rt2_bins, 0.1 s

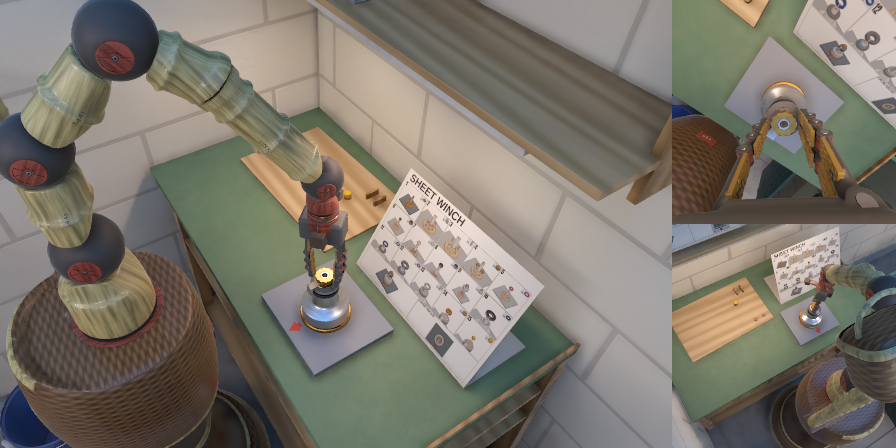R 460 -104 169, 1 0 -100, 71 -70 0, 48. Base. Camera 128 -778 1104, 33 61 -72, 88 -47 0

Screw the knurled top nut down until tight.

0 128 128 128 128 128 171 163 128 128 128
